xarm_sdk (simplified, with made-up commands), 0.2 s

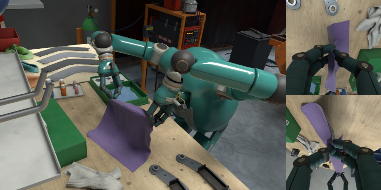R 528 -21 142, 14 59 -80, -98 0 -17, 0, tips 0 -3 142, 12 6 145, -12 3 144. L 516 223 164, 21 -18 -96, 98 0 22, 0, tips 0 4 143, 12 -7 145, -12 -7 146. Base. Camera 978 697 654, -56 -66 -51, -79 61 7
right.set_servo_cartesian([527.9, -21.0, 142.1, -167.7, 35.4, -82.7])
right.set_gripper_position(0)
right.move_thumb(0.0, -3.4, 142.3)
right.move_index(11.5, 5.8, 145.0)
right.move_middle(-11.5, 3.0, 143.8)
left.set_servo_cartesian([516.2, 222.6, 164.2, 167.3, 9.9, 87.8])
left.set_gripper_position(0)
left.move_thumb(0.0, 4.3, 143.3)
left.move_index(11.5, -7.3, 145.0)
left.move_middle(-11.5, -6.6, 145.8)
base.move(0.0, 0.0, 0.0)

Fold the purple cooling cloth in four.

right.set_servo_cartesian([513.9, -20.5, 133.0, -169.4, 34.7, -83.6])
right.move_thumb(0.0, 1.3, 140.2)
right.move_index(11.5, -0.7, 142.0)
right.move_middle(-11.5, -0.6, 142.1)
left.set_servo_cartesian([499.6, 222.5, 150.3, 168.8, 8.6, 88.0])
left.set_gripper_position(1)
left.move_thumb(0.0, -3.1, 139.9)
left.move_index(11.5, -0.5, 142.2)
left.move_middle(-11.5, 1.1, 142.3)
